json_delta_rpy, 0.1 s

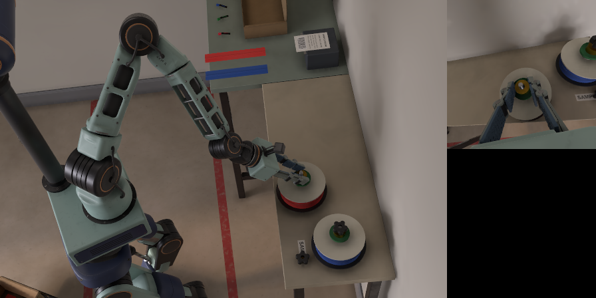R 542 -126 922, 66 -16 -74, -24 -97 0, 32. Camera 122 -928 2346, 15 56 -81, 90 -41 -12

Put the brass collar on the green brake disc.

{"arm": {"grip": 0.36}}
